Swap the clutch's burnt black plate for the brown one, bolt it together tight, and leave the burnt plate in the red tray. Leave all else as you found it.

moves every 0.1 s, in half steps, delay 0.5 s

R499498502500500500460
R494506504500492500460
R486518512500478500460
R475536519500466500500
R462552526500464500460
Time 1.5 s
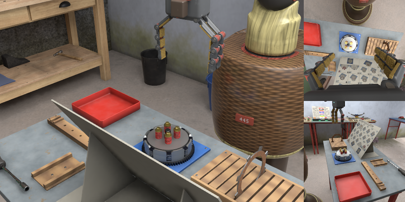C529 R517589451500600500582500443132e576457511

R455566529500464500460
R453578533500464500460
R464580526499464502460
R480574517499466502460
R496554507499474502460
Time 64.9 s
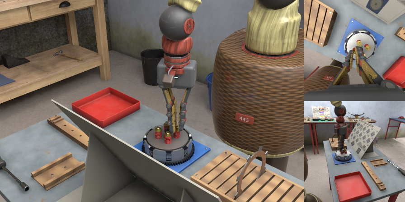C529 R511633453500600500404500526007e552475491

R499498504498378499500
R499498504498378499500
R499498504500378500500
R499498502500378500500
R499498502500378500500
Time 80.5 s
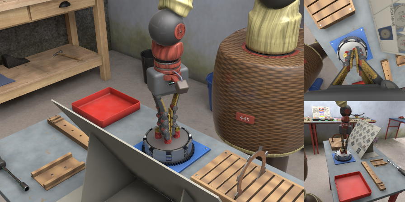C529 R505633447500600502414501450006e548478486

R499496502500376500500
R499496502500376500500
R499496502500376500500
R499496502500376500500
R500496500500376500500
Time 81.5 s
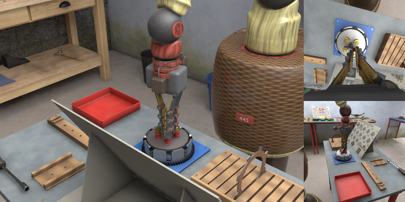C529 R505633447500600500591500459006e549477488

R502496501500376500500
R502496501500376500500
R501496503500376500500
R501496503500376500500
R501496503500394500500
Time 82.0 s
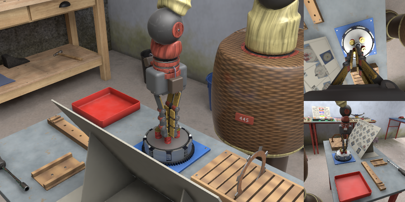C529 R505633447500600500577500563006e549477488

R501498503500440500500
R501498503500480500500
hold
hold
hold
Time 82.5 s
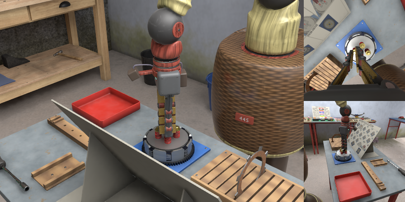C529 R505633446500600500478500598006e549477488

hold
hold
hold
R501498503500500500510
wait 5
R501498503
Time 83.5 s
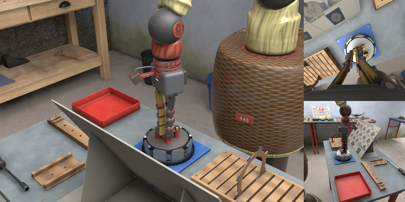C529 R505633447500600500463500593006e549477488

R501488503
R498482506500518500500
R492486510500564500500
R486494517500604500500
R481498521500622500500
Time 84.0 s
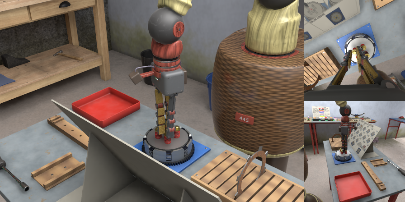C529 R505633446500600500463500593016e549477488

R477496524502624501500
R480496523502624501500
R484496518502624501500
R489498513499624502500
R496498507499624502500
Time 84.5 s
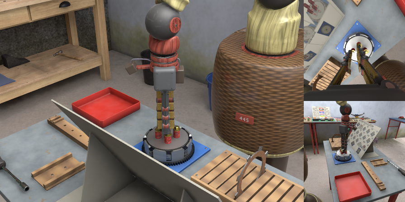C529 R503631449500600500513500599016e549476490

R501496504502624501500
R501496503502624501500
R502498501500624500500
R502498501500624500500
R501496503500624500500
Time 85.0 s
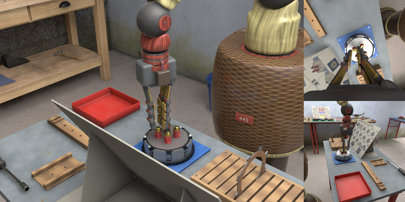C529 R498631453500600500595500532016e547477492

R501496503500624500500
R503498503500624500500
R503498503502624501500
R502498501502624501500
R502496501499624502500
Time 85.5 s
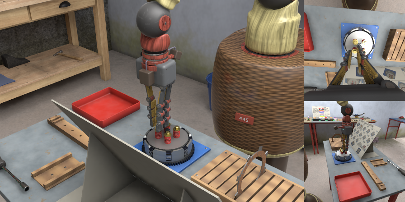C529 R498631453500600500571500429016e547477492

R502496501499624502500
R504496501500624500500
R502498501500624500500
R502498501500624500500
R502496501500624500500
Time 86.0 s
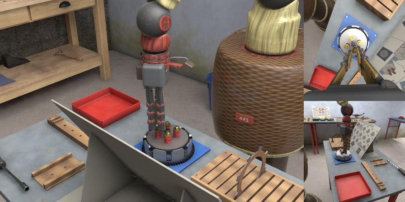C529 R499631453500600500468500405016e547477492

R502500501500606500500
R501510503500560500500
R501516503
hold
hold
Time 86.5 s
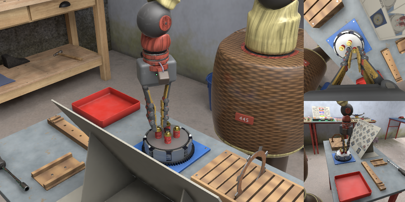C529 R499631453500600500401500487016e547477492

R502500501499500502492
R502500501499500502492
R502500501500498500492
hold
hold
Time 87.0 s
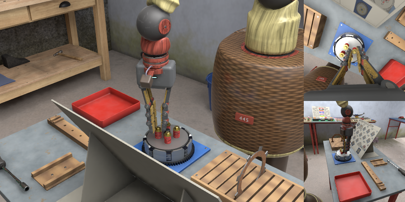C529 R499633453500600500403500525016e546478491

R502500501500500500493
R501500503500500500491
hold
hold
hold
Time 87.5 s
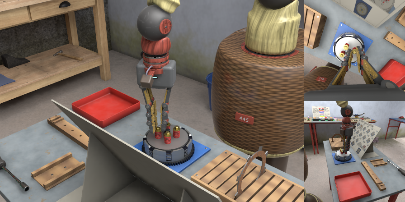C529 R499633453500600500403500524012e546478491

hold
R501508503501498498500
R504520501501496496500
R503522503499462496500
R505522504499418497500
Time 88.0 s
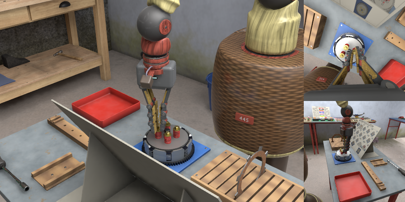C529 R499633453500600500403500525007e546478491

R505522504498390499500
R505522504498384499500
R504512506498382499500
R503502505499382502500
R503498505499382504500
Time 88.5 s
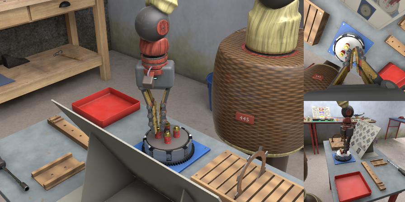C529 R499633453502600500400502508006e545479490

R503498505497382501500
R501498504498382499500
R501498504500382500500
R499498502500384500500
R499498502500384500500
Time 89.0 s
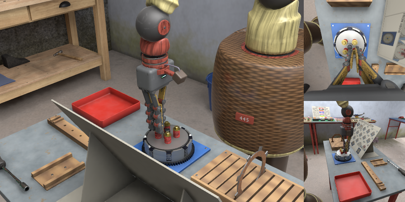C529 R499633453501600500441501420006e545478491

R499498502500384500500
R499498502500384500500
R499498502500384500500
R499498502500384500500
R501498503500384500500
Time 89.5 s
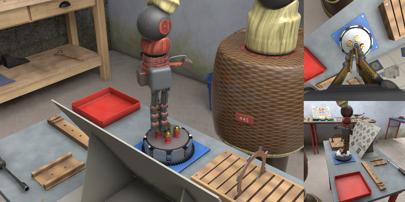C529 R498633453500600500538500408006e546478491

R502498501500384500500
R502498501500384500500
R502498501500386500500
R501498503500386500500
R501498503500386500500
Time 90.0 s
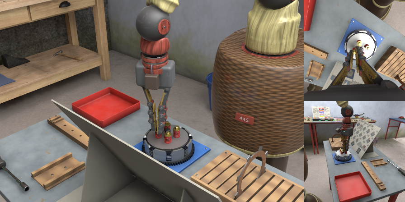C529 R498633453500600499599500486006e546478491

R501498503500386500500
R501498503500384500500
R503498503500384500500
R503498503500388500500
R501498503500422500500
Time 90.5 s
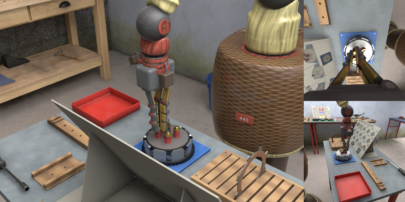C529 R498633453500600500563500578006e546478491

R501498503500466500500
hold
hold
R501498503500500500510
hold
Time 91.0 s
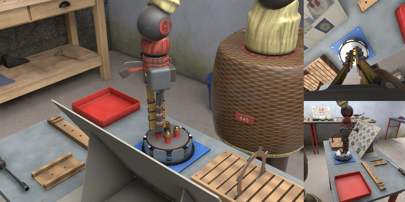C529 R499633453500600500469500595006e546478491

hold
hold
hold
hold
hold
R501492503
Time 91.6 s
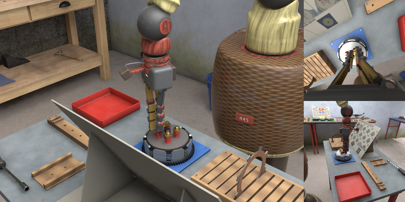C529 R499633453500600500462500593008e546478491

R501484503500504500500
R499484502500540500500
R499490502500586500500
R500496500502614501500
R500496500502620501500
R502496501500622500500
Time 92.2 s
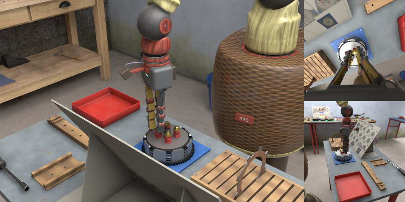C529 R499632453500600500462500593016e546478491

R501498503499622502500
R501498503499622502500
R501496503500622500500
R501496503500622500500
R501496503500620500500
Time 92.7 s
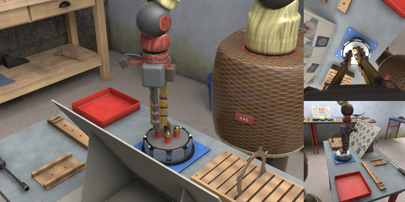C529 R498631453500600500533500595016e547477492

R501498503500620500500
R501498503500622500500
R501498503500622500500
R502496501500622500500
R502496501500622500500
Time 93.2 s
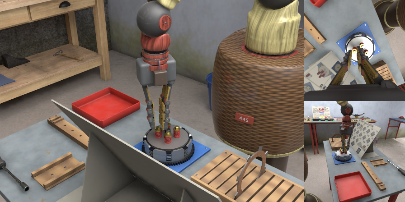C529 R498631453500600500599500514016e547477492

R502496501500622500500
R501496503500622500500
R501498503500622500500
R502498501500622500500
R504498501500620500500
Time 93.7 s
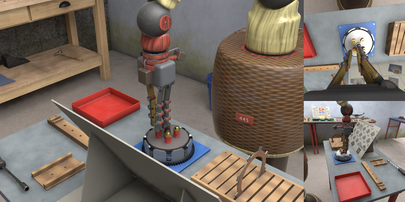C529 R498631453500600500559500419016e547477492

R502496501500620500500
R502496501500622500500
R502504501502622501500
R502514501502618501500
R502512501500582500500
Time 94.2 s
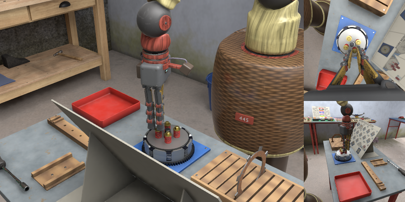C529 R499631453500600500455500411016e547477492

R502504501499536502500
R501500503499508502500
hold
R501500503500498500492
R501500503500498500492
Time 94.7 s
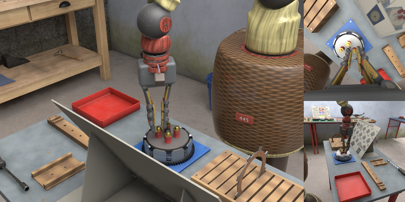C529 R499632453500600500400500498016e546478491

R501500503500498500492
hold
R501500503500500500487
hold
hold
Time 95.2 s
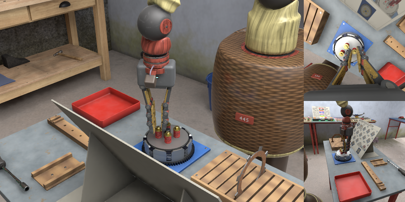C529 R499633453500600500401500514016e546478491

hold
hold
hold
R501498503500496500500
R501498503500458500500
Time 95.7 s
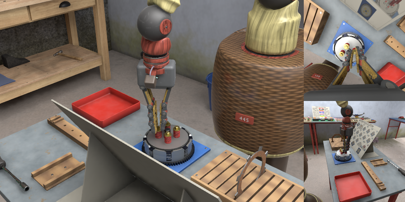C529 R499633453500600500401500514008e546478491

R501498503500412500500
R501498503500384500500
R501498504500376500500
R501498504498376499500
R499498504500376500500
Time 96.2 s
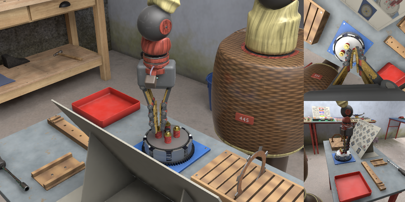C529 R499633453500600500401500511006e546478491

R499498502500376500500
R499498502500376500500
R499498502501376498500
R499498502500374500500
R499498502500374500500
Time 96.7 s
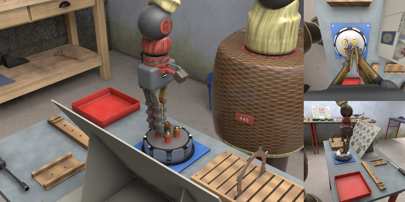C529 R499633453500600499440499420006e546478492

R499498502500376500500
R499498502500376500500
R500498500500376500500
R500498500500376500500
R502498501500376500500
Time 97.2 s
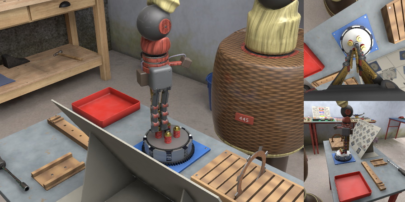C529 R498633453500600500546500411006e546478491

R502498501500376500500
R502498501500376500500
R502498501500374500500
R502498501500378500500
R501498503500416500500
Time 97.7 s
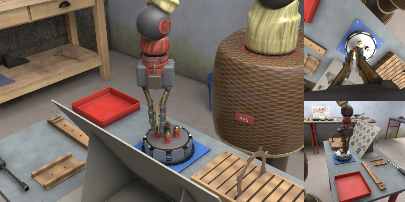C529 R498633453500600500600500502006e546478491

R501498503500464500500
R501498503500492500500
hold
hold
R501498503500500500510
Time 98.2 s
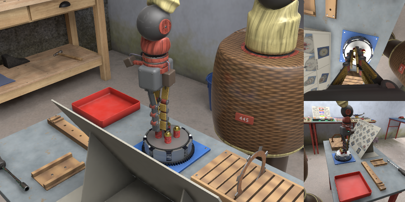C529 R498633453500600500545500589006e546478491

hold
hold
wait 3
R502500501500504500500
R501492503500538500500
R501484503500582500500
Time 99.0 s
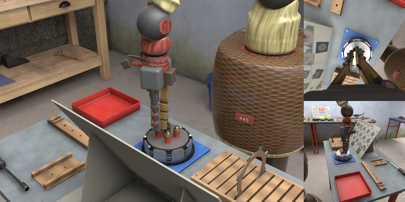C529 R498633453500600500538500593007e546478491

R501484503500608500500
R501490503502616501500
R501496503502618501500
R500496500500616500500
R501498503500616500500
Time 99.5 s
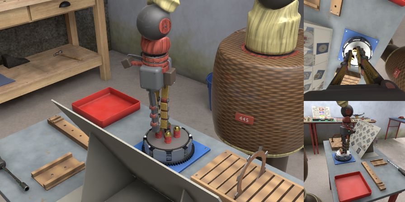C529 R498632453500600500547500588016e546478491

R501496503500616500500
R501496503500618500500
R501496503500618500500
R501498503502616501500
R501498503502616501500
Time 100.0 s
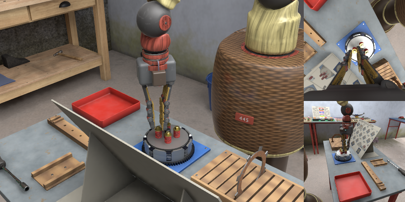C529 R498631453500600500600500507016e547477492

R502498501499616502500
R504496501499616502500
R504496501500616500500
R502496501500618500500
R502498501500618500500
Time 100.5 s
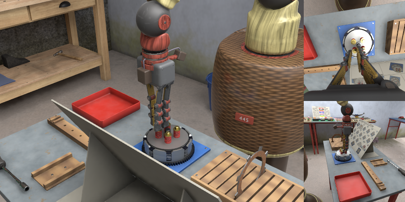C529 R498630453500600500556500417016e547477492

R502498501500616500500
R502504501500616500500
R501512503500614500500
R501512503500580500500
R502504501499534502500
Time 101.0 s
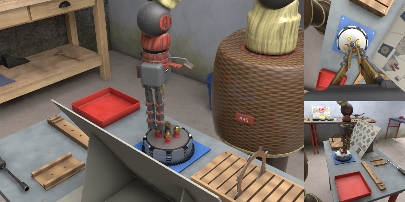C529 R499630453500600500456500410016e547477492

hold
R501500503500500500500
hold
hold
R502500501500498500492
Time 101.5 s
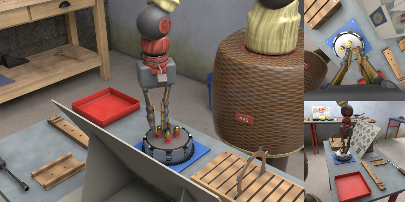C529 R499632453500600500401500484016e546478492

R502500501500498500492
R501500503500498500492
hold
R503500503500498500488
hold
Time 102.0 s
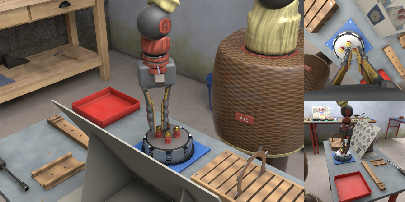C529 R499632453500600500401500487016e546478492

hold
hold
R501498503500496500500
R501498503500460500500
R501498503500414500500
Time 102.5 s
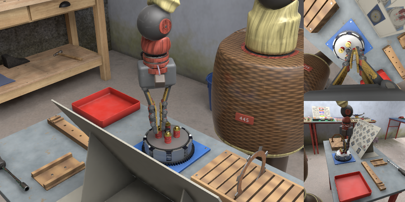C529 R499633453500600500401500487008e546478491

R501498503500384500500
R501498503500376500500
R501498503500376500500
R499498502500376500500
R499498502500376500500
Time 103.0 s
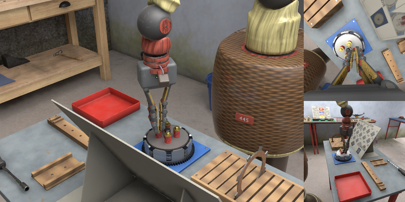C529 R499633453500600500405500468006e546478492

R499498502500376500500
R499498502500376500500
R499498502500376500500
R499498502501376498500
R499498502500376500500
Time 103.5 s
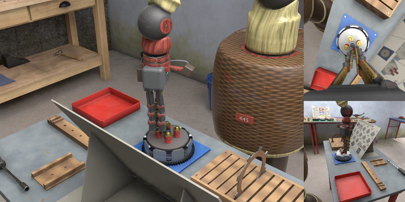C529 R499633453500600500485500401006e546478492

R500498500500376500500
R500498500500376500500
R502498501500376500500
R502498501500376500500
R502498501500376500500
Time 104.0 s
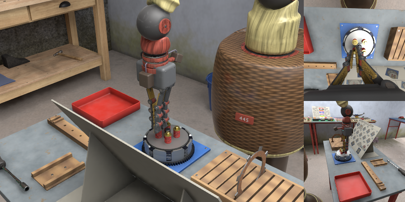C529 R498633453500600500582500443006e546478492

R502498501500376500500
R502498501500376500500
R502498501500376500500
R501498503500376500500
R503498503500380500500
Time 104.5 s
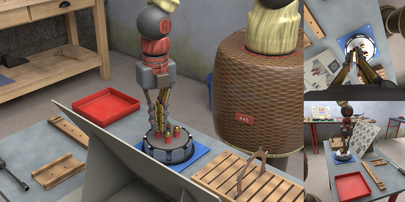C529 R498633453500600500588500548006e546478491

R501498503500416500500
R501498503500462500500
hold
hold
R501498503500500500510
